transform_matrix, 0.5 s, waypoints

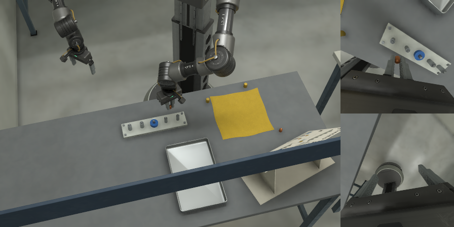R 504 -275 172, 0 0 -100, 0 -100 0, 110. L 456 195 112, -1 0 -100, 87 -49 -1, 14. Base. Camera 1358 783 1690, -46 -30 -84, -51 86 -3
right matrix: 1.000 -0.001 0.001 0.504 -0.001 -1.000 0.001 -0.275 0.001 -0.001 -1.000 0.172; gripper: 0.110
left matrix: 0.488 0.873 -0.005 0.456 0.873 -0.488 0.004 0.195 0.001 -0.006 -1.000 0.112; gripper: 0.014
base: 0.000 0.000 0.000

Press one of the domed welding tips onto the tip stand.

left matrix: 0.505 0.863 0.002 0.493 0.863 -0.505 -0.001 0.191 0.000 0.002 -1.000 0.086; gripper: 0.000
